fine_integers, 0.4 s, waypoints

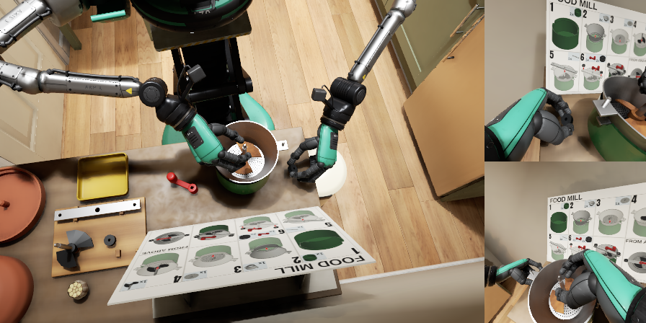R 458 16 133, 1 72 -69, 100 -1 1, 27, tips 16 25 124, 24 67 125, 6 67 125, -10 40 66, -22 40 59. L 498 142 32, 3 -70 -72, -100 -4 -1, 17, tips 15 -32 124, 23 -63 125, 7 -64 124, -10 -43 56, -22 -42 51. Base. Camera 736 -51 800, -35 9 -93, 24 97 0
45772,1567,13263,-17542,-17504,-7595,2678,1555,2531,12403,2417,6684,12509,641,6733,12540,-980,4032,6563,-2171,3959,5910,49759,14233,3189,18045,-17451,7415,1684,1511,-3152,12376,2282,-6264,12488,677,-6407,12387,-1038,-4295,5604,-2208,-4180,5108,0,0,0

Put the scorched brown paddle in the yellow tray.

45703,1941,12938,-17548,-17496,-7603,2323,1548,2929,12353,2317,6546,12510,642,6462,12491,-985,4031,6572,-2149,3962,5917,49752,14223,3201,18042,-17451,7419,170,1616,-4884,11807,2162,-5702,12315,628,-5219,11890,-1073,-4249,5561,-2168,-4176,5103,-13,1,0
